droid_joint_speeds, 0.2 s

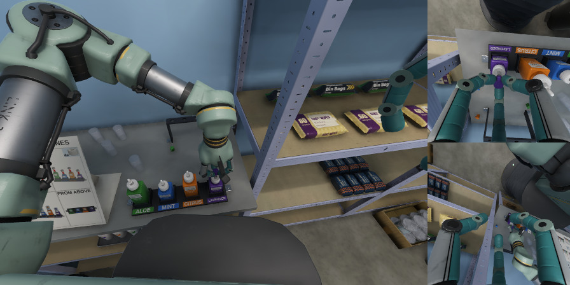R joints -29 130 89 124 -79 130 119, 228 -221 1315, 0 0 -100, -8 100 0, 45, tips 0 -31 147, 26 15 146, -26 15 146. L joints 109 11 -114 118 -105 76 -145, 379 6 988, 2 -1 -100, -71 70 -2, 11, tips 0 14 145, 13 -6 145, -11 -6 145. Torso joints 413. Base. Camera 103 1 1445, 65 2 -76, 4 -100 0

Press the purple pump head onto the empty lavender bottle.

[-0.01, 0.00, -0.01, -0.01, -0.01, 0.00, -0.01, 0.68, 0.000, 0.000, 0.000, 0.000, 0.000, 0.000, 0.000, 0.000, 0.000, -0.05, -0.02, -0.03, -0.03, -0.04, -0.03, 0.01, 0.87, 0.000, 0.000, 0.000, 0.000, 0.000, 0.000, 0.000, 0.000, 0.000, 0.000, 0.000, 0.000, 0.00]
